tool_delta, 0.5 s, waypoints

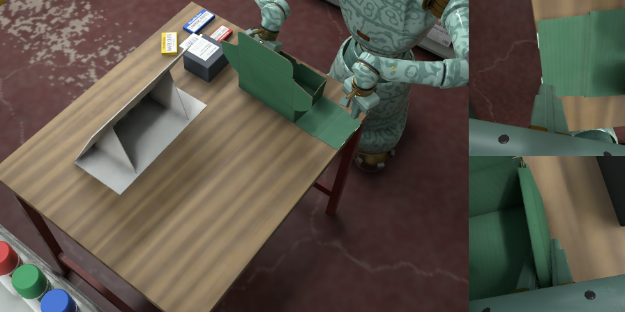R 76 1429 1292, -30 88 -37, -76 1 65, 11. L 376 1366 1052, 0 100 0, -53 0 85, 0. Base. Camera 1459, 0 84 55, 100 -1 0

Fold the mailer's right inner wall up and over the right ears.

R496529508500500500501 L510499574500501463500 B500500501
